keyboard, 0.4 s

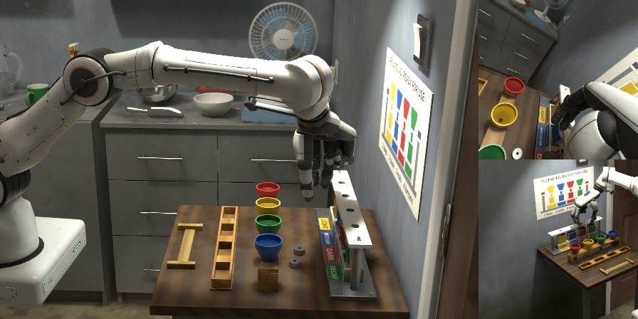R 163 530 1248, 3 100 0, 42 -1 91, 53, tips 21 29 176, 34 103 178, 9 104 178, -14 57 93, -30 56 84. Base. Camera 694, 0 35 94, 100 -1 0

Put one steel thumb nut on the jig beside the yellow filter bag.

> a21 f20 s2 q23 j1 x1
